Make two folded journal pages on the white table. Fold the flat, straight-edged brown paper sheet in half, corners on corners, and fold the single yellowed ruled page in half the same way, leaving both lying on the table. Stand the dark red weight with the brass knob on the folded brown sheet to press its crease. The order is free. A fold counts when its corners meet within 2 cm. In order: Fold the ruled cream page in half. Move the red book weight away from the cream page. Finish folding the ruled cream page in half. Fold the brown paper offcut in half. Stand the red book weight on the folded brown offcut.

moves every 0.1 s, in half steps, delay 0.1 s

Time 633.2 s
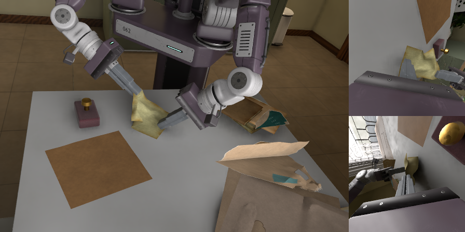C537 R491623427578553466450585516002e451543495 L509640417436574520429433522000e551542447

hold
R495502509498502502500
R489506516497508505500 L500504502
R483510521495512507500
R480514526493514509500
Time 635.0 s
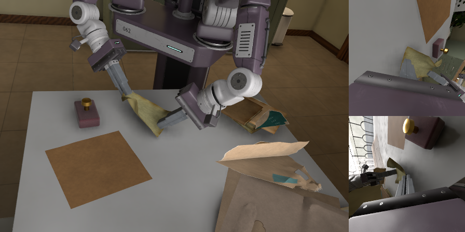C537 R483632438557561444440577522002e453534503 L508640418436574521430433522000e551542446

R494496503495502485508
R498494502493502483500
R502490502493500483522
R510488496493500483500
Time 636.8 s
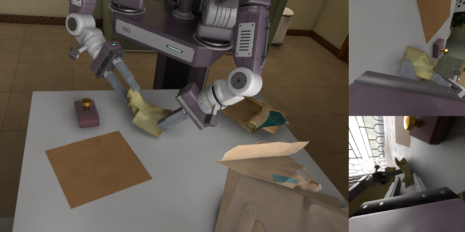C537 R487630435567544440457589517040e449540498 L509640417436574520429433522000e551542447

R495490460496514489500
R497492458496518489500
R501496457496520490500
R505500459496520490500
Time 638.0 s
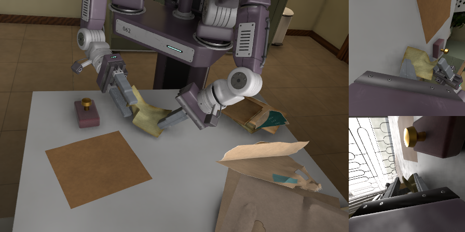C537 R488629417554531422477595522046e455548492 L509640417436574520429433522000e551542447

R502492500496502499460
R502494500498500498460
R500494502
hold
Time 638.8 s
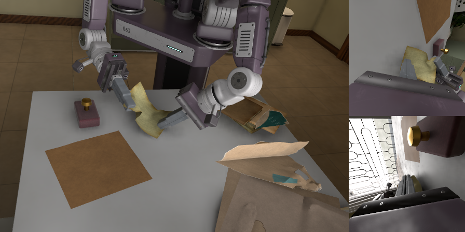C537 R488627416552529420475595518002e456548492 L509640417436574520429433522000e551542447

R486496492485506531500
R486496490485506531500
R484496491485504531500
R484498493485502533500
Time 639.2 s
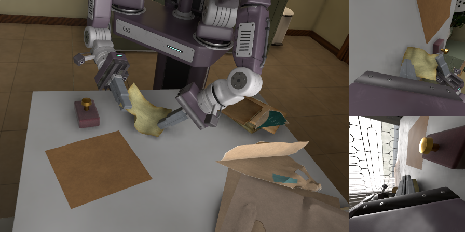C537 R485627414543531415456589510002e458546492 L509640417436574520429433522000e551542447

R485500495486500535500
R487500494488500535500
R487500496488500535500
R487500496488498535500
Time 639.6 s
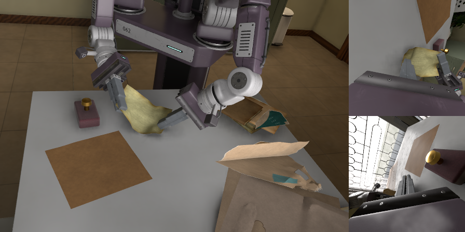C537 R482627413535532412435576501002e460545492 L509640417436574520429433522000e551542447

R489502496487496533500
R491502495487494533500
R493502497488494535500
R493502497490494534500 L500504502
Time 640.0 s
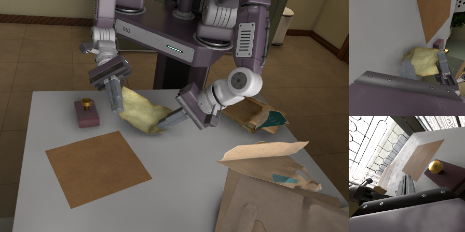C537 R480628412531532410418557492002e461545492 L509640417436574520429433522000e551542447

R494502499489494532500
R494502499493496519500
R494500501497500507500
hold
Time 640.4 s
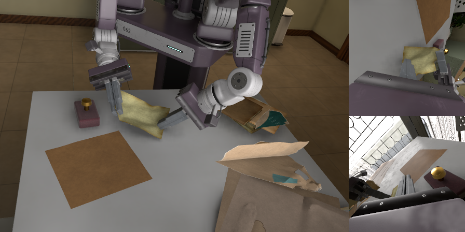C537 R480629411529532410410541486002e462546491 L509640417436574520429433522000e551542447

hold
hold
R494500499496498513500
R492504499493496528500
R492504499491494532500
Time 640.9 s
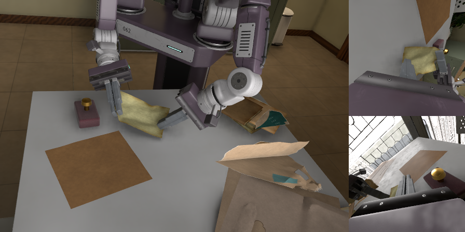C537 R479629411528532410408535484002e462546491 L509640417436574520429433522000e551542447

R492502501491492530500
R494500501492492526500
R494498501493494519500
R500494502496498511500
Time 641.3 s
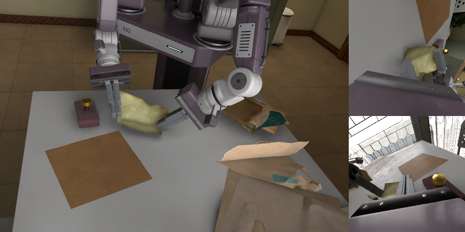C537 R479630411527533409404515477002e462547491 L508640417436574520429433522000e551542446

R507490503499500504522
R505490503
hold
hold
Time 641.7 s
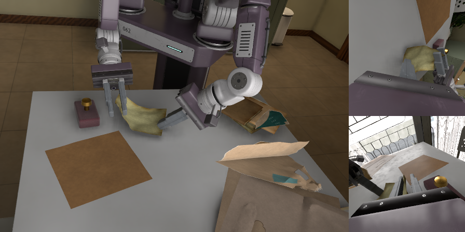C537 R480629411527533409404511476024e463546491 L509640417436574520429433522000e551542447

R502498502500500498512
R505490503502500498500
R509482505506498497505
R512472508510496498500
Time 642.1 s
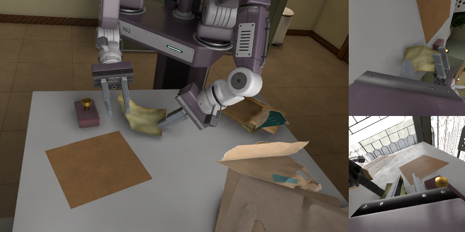C537 R481628411527533410404513476041e464545492 L509640417436574520429433522000e551542447

R511462514514496498503
R508458525516496499500
R506458534516494499500
R503458538514494500500
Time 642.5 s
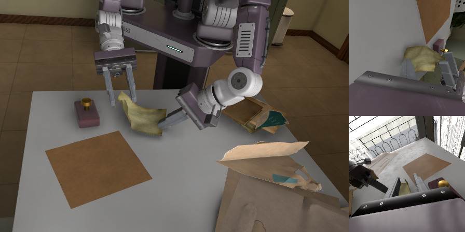C537 R483620415530542414405516474044e464536499 L509640417436574520429433522000e551542447

R501462538513496502500
R502470532508496501500
R502478524506498501500
R500488512
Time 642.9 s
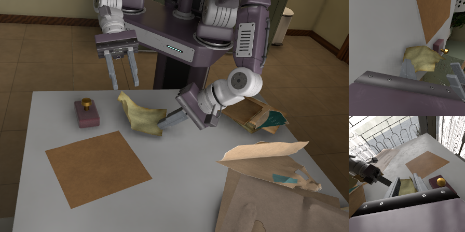C537 R483613422532548419405518473044e464526509 L509640417436574520429433522000e551542447

R501496506502498500500
hold
R500498500
hold
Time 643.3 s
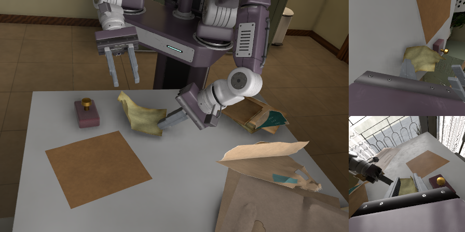C537 R483612423533550420406518472044e464524511 L509640417436574520429433522000e551542447

R500500500
R499502496496494501500
R500506488492486501500
R500510478488476502500
R501514473486470502503
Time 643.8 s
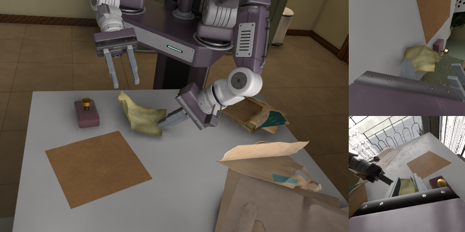C537 R483613422536548420407516468044e463526509 L509640417436574520429433522000e551542447

R502518475486468502500
R503522481486470502500
R503532491486476502500
R504542499490482502495
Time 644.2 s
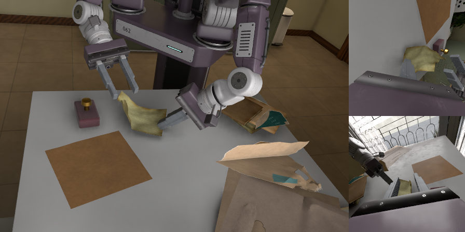C537 R484617416553541426416511446047e456535500 L509640417436574520429433522000e551542447

R507546503494488501500
R507546505496494501493
R505538505
R503528506
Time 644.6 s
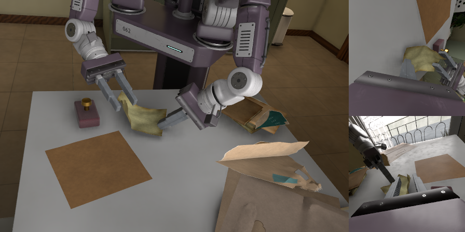C537 R485627416560538429422507438040e452545494 L509640417436574520429433522000e551542447

R503514504
hold
hold
hold
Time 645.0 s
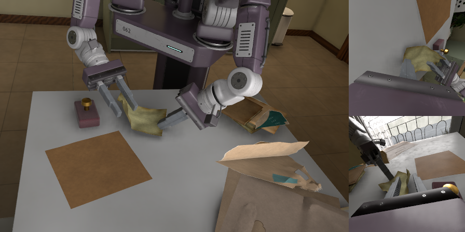C537 R486631417560538429422507438040e452548492 L509640417436574520429433522000e551542447

R498498502498498500478
R498498502498498498460
hold
R500498502500500500500
hold
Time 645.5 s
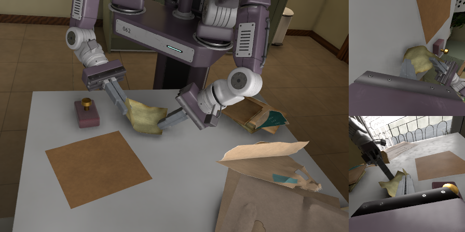C537 R486631417561537429423507437002e452549492 L509640417436574520429433522000e551542447

hold
hold
hold
R498494502505506493500
R496490503512514486500
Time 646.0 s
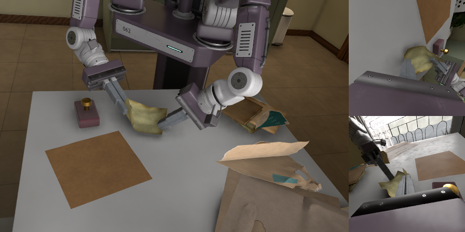C537 R486631417560537429422507437002e452548492 L509640417436574520429433522000e551542447

R495488505519522479500
R495488507522528472500
R495490507523528468500
R495492505522526466500
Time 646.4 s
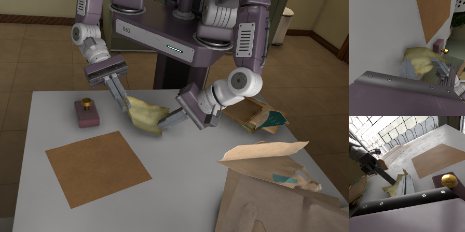C537 R485629418554537425416529454002e454545493 L509640417436574520429433522000e551542447

R497494505522524464500
R497496505524522463500
R497496505524522463500
R497496505524522463500
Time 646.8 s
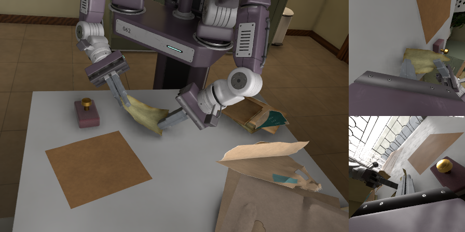C537 R484628418551537422422557476002e455544494 L509640417436574520429433522000e551542447

R497498505522522464500
R499500504522520464500
R498500502522520462500
R496500503524520461500
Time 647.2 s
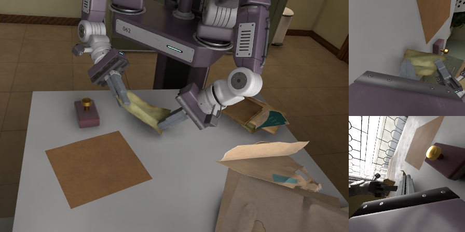C537 R484628419548537421438579499002e455543495 L509640417436574520429433522000e551542447

R495502505524520461500
R495502505522520462500
R496502503522520462500
R496502503520520464500
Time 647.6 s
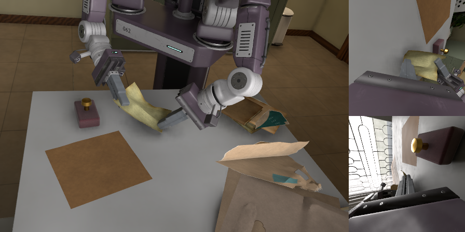C537 R483628419548537420464591521002e455543494 L509640417436574520429433522000e551542447

R496500503512512478500
R498500502505504491500
R498498502
hold
